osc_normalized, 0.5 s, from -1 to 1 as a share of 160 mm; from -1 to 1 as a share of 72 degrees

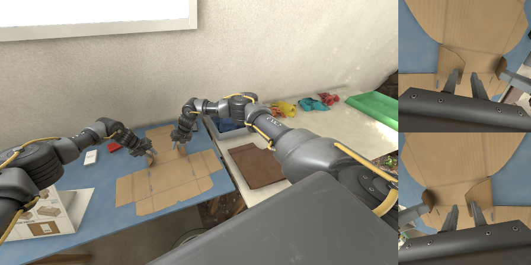R 612 -95 874, 1 40 -92, -4 -92 -40, 30. L 618 47 873, -2 -41 -91, -4 -91 41, 30. Base. Camera 127 -31 1518, 62 -27 -74, -40 -92 0

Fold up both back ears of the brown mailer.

[0.005, 0.106, -0.226, 0.065, -0.001, -0.007, 0.45, -0.004, -0.114, -0.216, -0.060, 0.002, -0.001, 0.46, 0.000, 0.000, 0.000]
